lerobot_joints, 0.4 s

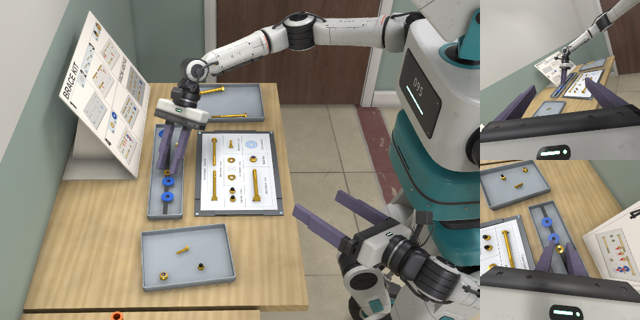R joints 76 32 -86 53 -72 54 -48, 679 -171 33, 31 50 -81, 85 -53 0, 30. L joints -27 24 27 141 100 -57 109, 364 163 214, 60 -80 -7, -77 -55 -33, 128. Torso joints 334. Camera 620 926 1017, -9 -75 -66, -100 10 2
{"right_j1.pos": 76.2, "right_j2.pos": 31.8, "right_j3.pos": -85.6, "right_j4.pos": 52.8, "right_j5.pos": -71.7, "right_j6.pos": 53.5, "right_j7.pos": -47.5, "right_grip.pos": 23, "left_j1.pos": -27.2, "left_j2.pos": 24.1, "left_j3.pos": 26.7, "left_j4.pos": 141.4, "left_j5.pos": 100.5, "left_j6.pos": -57.2, "left_j7.pos": 109.3, "left_grip.pos": 100, "t1.pos": 333.8}

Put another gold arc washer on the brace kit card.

{"right_j1.pos": 75.9, "right_j2.pos": 31.5, "right_j3.pos": -85.6, "right_j4.pos": 52.5, "right_j5.pos": -71.9, "right_j6.pos": 53.2, "right_j7.pos": -47.6, "right_grip.pos": 23, "left_j1.pos": -27.2, "left_j2.pos": 24.1, "left_j3.pos": 26.7, "left_j4.pos": 141.4, "left_j5.pos": 100.5, "left_j6.pos": -57.2, "left_j7.pos": 109.3, "left_grip.pos": 100, "t1.pos": 333.8}
